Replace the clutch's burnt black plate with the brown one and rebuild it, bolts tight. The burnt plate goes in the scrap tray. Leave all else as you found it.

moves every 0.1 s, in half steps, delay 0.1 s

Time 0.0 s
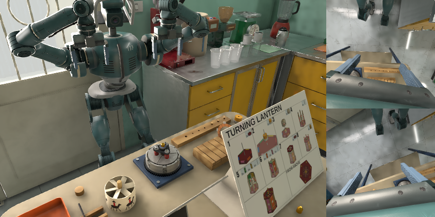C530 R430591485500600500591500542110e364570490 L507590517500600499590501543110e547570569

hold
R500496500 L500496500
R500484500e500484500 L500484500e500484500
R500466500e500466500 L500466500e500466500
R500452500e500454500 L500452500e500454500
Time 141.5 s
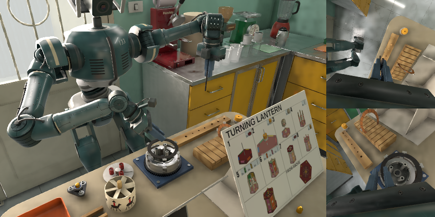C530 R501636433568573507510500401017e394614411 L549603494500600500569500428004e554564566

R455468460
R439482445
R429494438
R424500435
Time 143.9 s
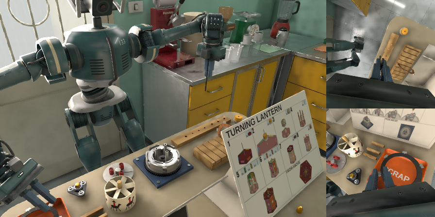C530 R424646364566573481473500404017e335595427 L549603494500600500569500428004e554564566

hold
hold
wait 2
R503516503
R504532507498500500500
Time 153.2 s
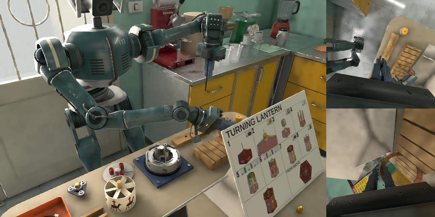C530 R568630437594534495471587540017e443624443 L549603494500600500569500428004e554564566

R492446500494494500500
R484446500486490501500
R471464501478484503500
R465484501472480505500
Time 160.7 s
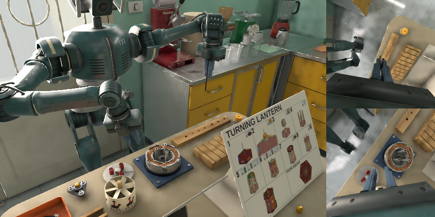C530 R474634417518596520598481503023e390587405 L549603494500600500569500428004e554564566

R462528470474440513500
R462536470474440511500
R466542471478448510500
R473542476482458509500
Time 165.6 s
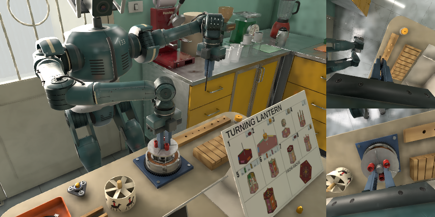C530 R502638419500600500580500560019e427584415 L549603494500600500569500428004e554564566

R498500500
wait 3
R500500500
R500502500
R500504498
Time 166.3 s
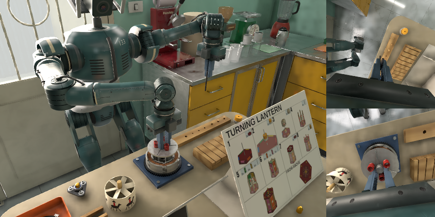C530 R502638419500600500580500560019e427585415 L549603494500600500569500428004e554564566

R500506500
R500506500
R500504500
R500506500
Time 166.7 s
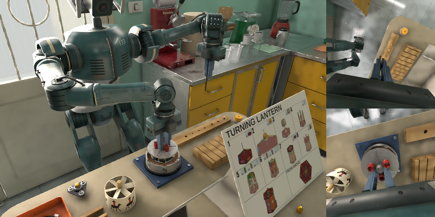C530 R502639419500600500580500560019e427585415 L549603494500600500569500428004e554564566

R500510500
R500512500
R500498500
hold
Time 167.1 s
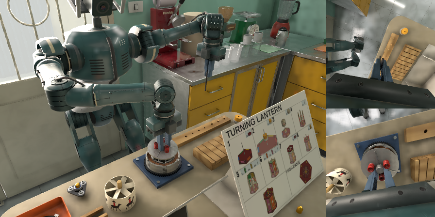C530 R502641419500600500580500560019e427586415 L549603494500600500569500428004e554564566

hold
hold
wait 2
R498494500
R498490500
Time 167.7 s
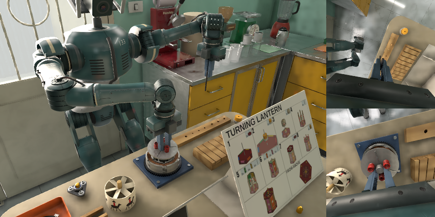C530 R502639419500600500580500560019e427585415 L549603494500600500569500428004e554564566

hold
hold
hold
hold
hold
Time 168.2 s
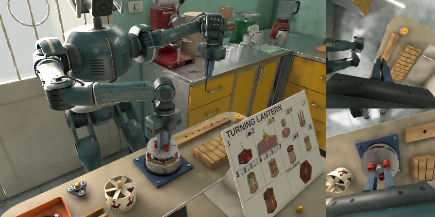C530 R502638419500600500580500560019e426585415 L549603494500600500569500428004e554564566

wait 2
R500500502
R502502501500502500500
R502504501
R502506500
R500506500
R500506500
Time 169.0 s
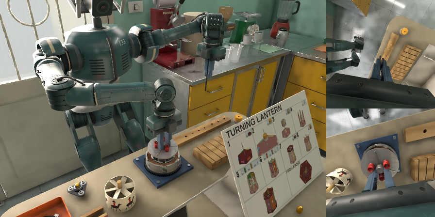C530 R502640419500600500580500560019e427585415 L549603494500600500569500428004e554564566

R500504500
R500504500
R500504502
R500506502
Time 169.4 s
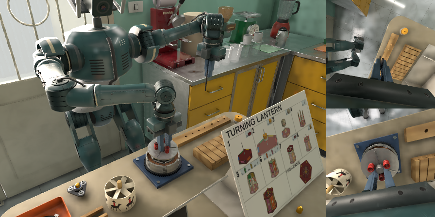C530 R502641419500600500580500560019e427586415 L549603494500600500569500428004e554564566

hold
hold
hold
R498500500
R498498500
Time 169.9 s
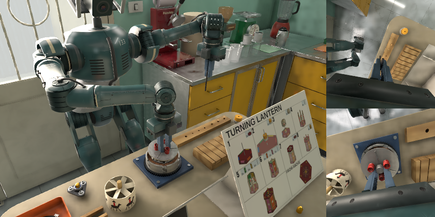C530 R502642419500600500580500560019e427586415 L549603494500600500569500428004e554564566

hold
R498494500
hold
hold
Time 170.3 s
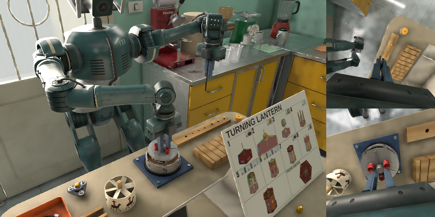C530 R502641419500600500580500560019e427586415 L549603494500600500569500428004e554564566

R500500502
hold
R500502502
hold
R498502500
hold
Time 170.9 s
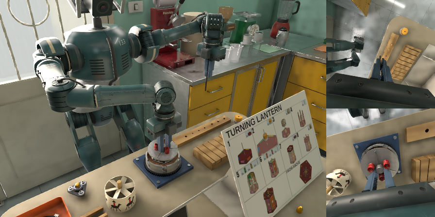C530 R502641419500600500580500560019e427586415 L549603494500600500569500428004e554564566

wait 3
R499498502
hold
R499496502
R499494502
R499492502
R499492502
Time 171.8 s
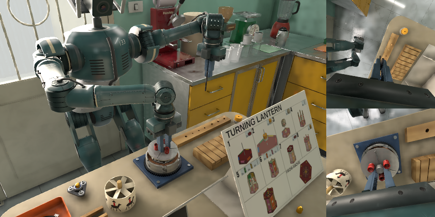C530 R502641419500600500580500560019e427586415 L549603494500600500569500428004e554564566

hold
R499498502
R499500502
hold
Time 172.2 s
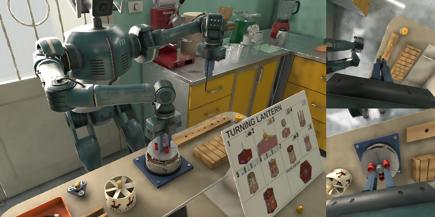C530 R502641419501600500580500560019e427586415 L549603494500600500569500428004e554564566

R499502502
hold
R499504502
hold
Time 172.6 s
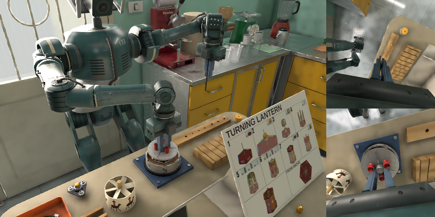C530 R502641419501600500580500560019e426586415 L549603494500600500569500428004e554564566

hold
hold
R500498500
hold
R500496500
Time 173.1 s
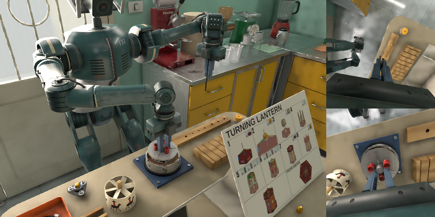C530 R502642419500600500580500560019e427586415 L549603494500600500569500428004e554564566

hold
R500494500
R500492500
hold
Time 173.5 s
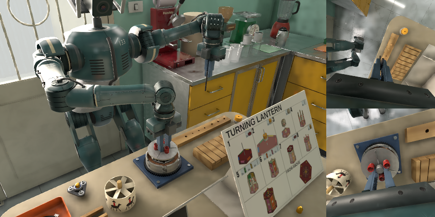C530 R502641419500600500580500560019e427586415 L549603494500600500569500428004e554564566

hold
R500500500
R500502500
R500504500
hold
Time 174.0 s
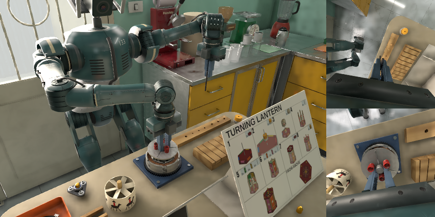C530 R502641419500600500580500560019e427586415 L549603494500600500569500428004e554564566

R500502500
R500502500
hold
hold
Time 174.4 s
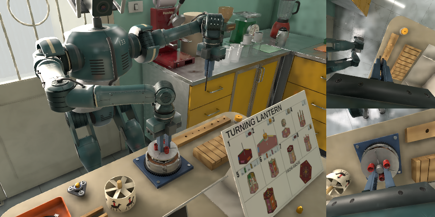C530 R502642419500600500580500560019e427586415 L549603494500600500569500428004e554564566

hold
R500502500
R502506500
R502514500
R500518500
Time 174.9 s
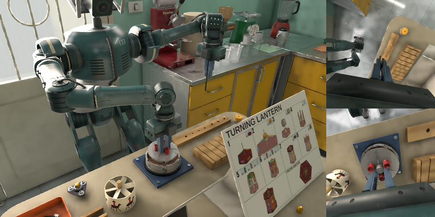C530 R502643419500600500580500560019e427587415 L549603494500600500569500428004e554564566

R500520500
R500518500
R500514500
R500510500
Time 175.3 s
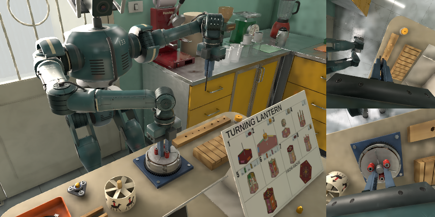C530 R502647419500600500580500560019e427589415 L549603494500600500569500428004e554564566

hold
hold
hold
R500500500
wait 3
R500500500500500500514
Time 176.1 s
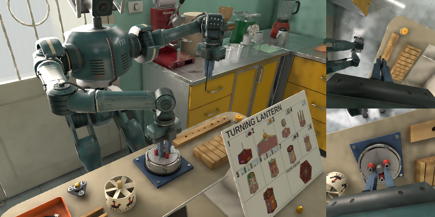C530 R502647419500600500580500560019e427589415 L549603494500600500569500428004e554564566

R500500500500500500509
hold
hold
hold
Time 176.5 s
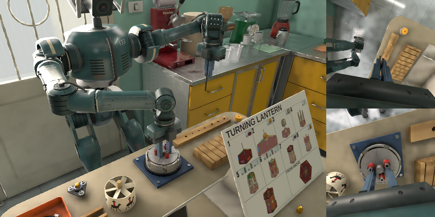C530 R502647419500600500580500560028e427589415 L549603494500600500569500428004e554564566

hold
R500482500
R498460499
R489438497500502500500
R475432490500506502540
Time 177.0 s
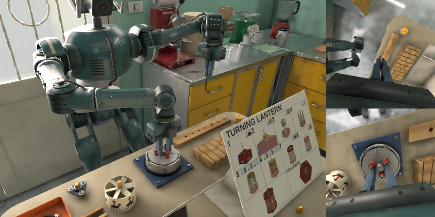C530 R502642419500600500580500560028e426585414 L549603494500600500569500428004e554564566

R447452476500512500500
R419480465500518500500
R404496456500520500500
R402500456500520502500
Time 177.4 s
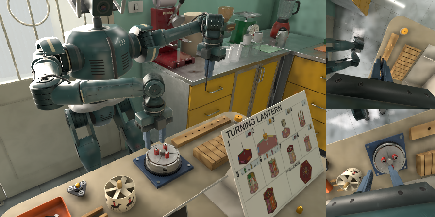C530 R489633413500600500586500551053e411582408 L549603494500600500569500428004e554564566

R401502457502520501500
R401502457502520500500
R401500457500522500500
R403500458500522502500
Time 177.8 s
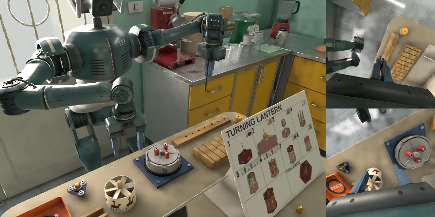C530 R468634404501600500593499538068e390583405 L549603494500600500569500428004e554564566

R403500458500520502500
R402500456500520502500
R402500456500520500500
R407506459500520500500
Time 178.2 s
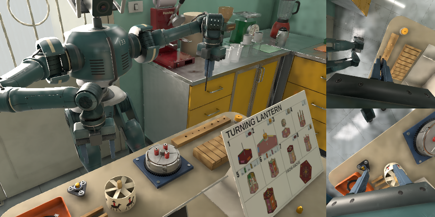C530 R447633395500600500597500523068e370584407 L549603494500600500569500428004e554564566

R426530467500516500500
R449558478500510502500
R474568488e481514507
R493558496
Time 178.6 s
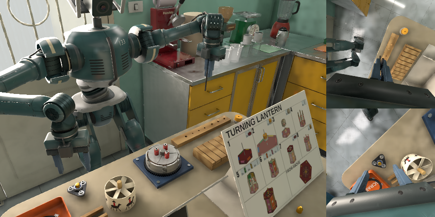C530 R433642389500600500599500513068e361587410 L549603494500600500569500428004e554564566

R500534498
hold
R500500500
hold
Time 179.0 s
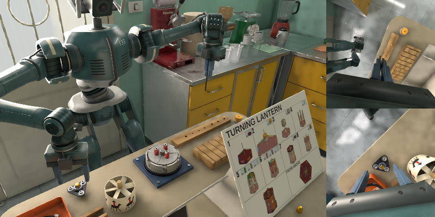C530 R432648388500600500599500513068e361588410 L549603494500600500569500428004e554564566

hold
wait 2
R500516500
R500532500
R500540500
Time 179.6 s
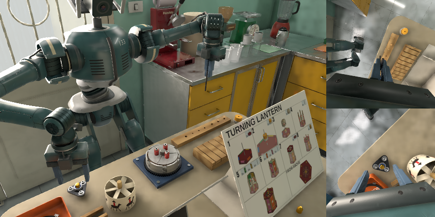C530 R432650388500600500599500513068e361589410 L549603494500600500569500428004e554564566

R500536500
R500532500
R500528500
R500518500
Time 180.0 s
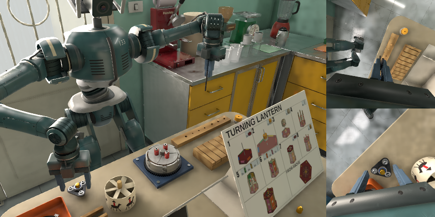C530 R432657388500600500599500513068e362592410 L549603494500600500569500428004e554564566

hold
hold
R500500500500500500477
hold
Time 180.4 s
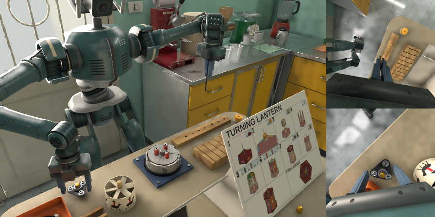C530 R432659389500600500599500513067e362592410 L549603494500600500569500428004e554564566

hold
hold
hold
hold
R500482500
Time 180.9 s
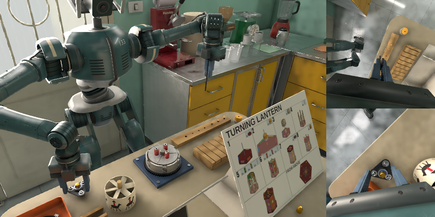C530 R432659389500600500599500513057e362592410 L549603494500600500569500428004e554565566

R500464500
R500442500
R500426500
R500414500
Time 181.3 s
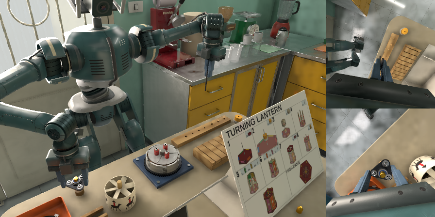C530 R432648388500600500599500513057e361589410 L549603494500600500569500428004e554565566

R505414503
R524430513
R547452523500500500500e540478486 Le500500502
R568476532e555486482
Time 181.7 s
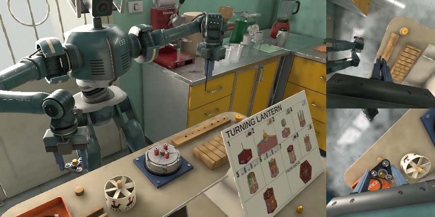C530 R437633391500600500599500513056e365584408 L549603494500600500569500428004e554564566

R578494538e566492483
R582502539
R582502539
R584500539
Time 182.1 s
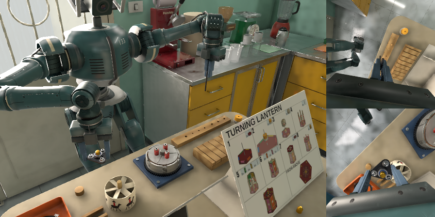C530 R454632399499600500599501513057e380583405 L549603494500600500569500428004e554564567

R582502539
R582502539
R582500539
R582500539
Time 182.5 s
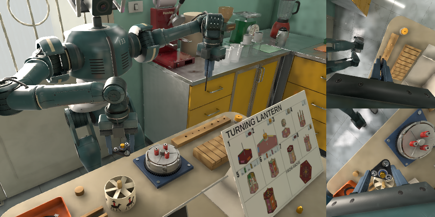C530 R472633407499600500599501513057e397583405 L549603494500600500569500428004e554564566

R582502537
R582502537
R580502538
R576502539
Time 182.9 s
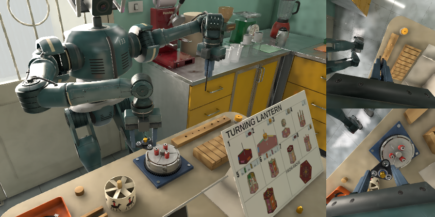C530 R489633415499600500599501513057e415583409 L549603494500600500569500428004e554564566

R568506534
R547514521
R521524509
R504530501
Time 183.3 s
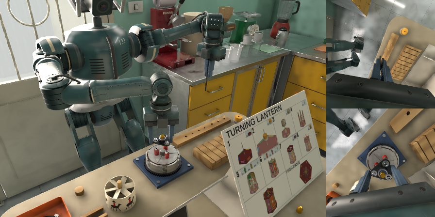C530 R500636420500600500599500513057e425584414 L549603494500600500569500428004e554564566

R500528500
R500516500
R500506500500502500500
hold
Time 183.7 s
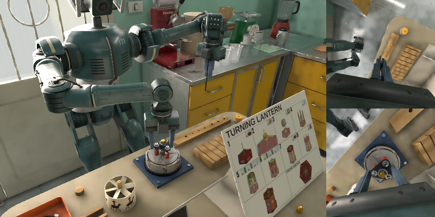C530 R500640420500600500599500513057e425586414 L549603494500600500569500428004e554564567

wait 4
R500502500
R498504500
R498504500
R500504498
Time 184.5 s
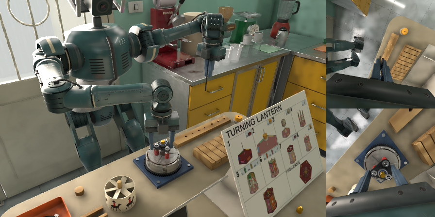C530 R499641420500600500599500512057e425587414 L549603494500600500569500428004e554564567

R500504498
R500504500
hold
hold
